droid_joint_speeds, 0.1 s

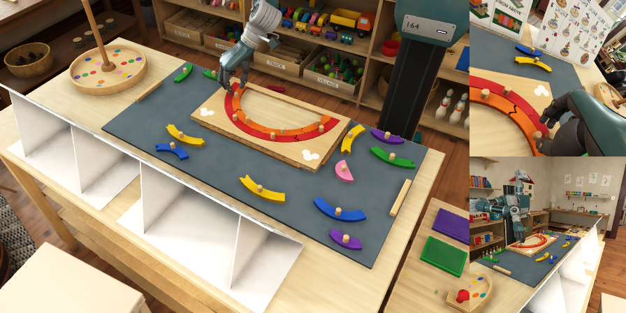R joints 105 99 -115 126 46 -68 73, 418 -423 71, 2 -1 -100, 82 -57 2, 22, tips 14 27 125, 24 64 126, 7 63 125, -9 41 64, -21 39 58. Torso joints 582. Base. Camera 1189 148 780, -54 -42 -73, -56 83 -6

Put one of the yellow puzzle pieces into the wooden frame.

[-0.03, -0.54, 0.04, -0.13, 0.10, -0.06, 0.24, 0.77, 0.000, 0.000, 0.000, 0.000, 0.000, 0.000, 0.000, 0.000, 0.000, 0.000, 0.000, 0.000, -0.003, 0.000, 0.012, 0.000, 0.000, 0.000, 0.00]
